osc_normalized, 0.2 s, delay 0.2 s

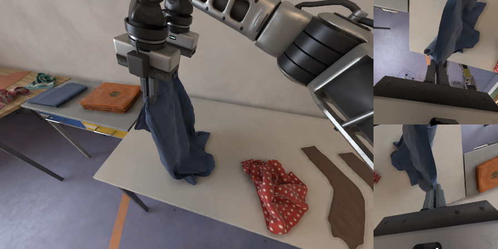R 527 48 1171, 6 19 -98, 31 93 20, 4. L 394 92 1171, 6 19 -98, -31 -93 -20, 5. Base. Head 0 46. Camera 121 0 1354, 70 0 -72, 0 -100 0

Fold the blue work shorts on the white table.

[-0.012, 0.010, -0.045, -0.006, 0.001, -0.001, 1.00, -0.012, 0.010, -0.046, -0.006, 0.000, -0.002, 0.95, 0.000, 0.000, 0.000, 0.000, 0.000]
